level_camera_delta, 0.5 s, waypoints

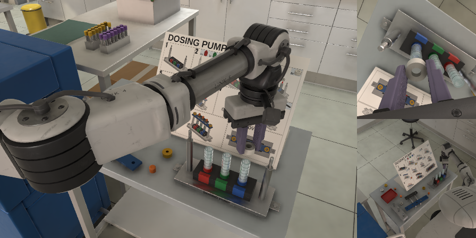R 147 420 453, 1 100 -5, -96 -1 -28, 27. Base. Camera 579, -1 61 79, 100 1 0

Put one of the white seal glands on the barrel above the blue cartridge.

R498532511459499488492 B500500500
